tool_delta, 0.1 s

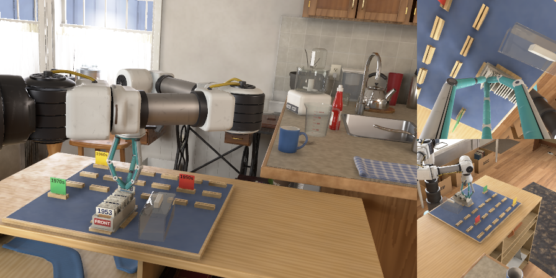R -196 475 1167, -3 100 1, -22 0 -98, 0, tips 0 -7 199, 4 4 199, -4 4 199. Base. Camera 561, 2 27 96, 100 -8 0

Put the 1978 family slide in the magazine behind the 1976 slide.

R497499508500505500509t500514495i484490492m516490492
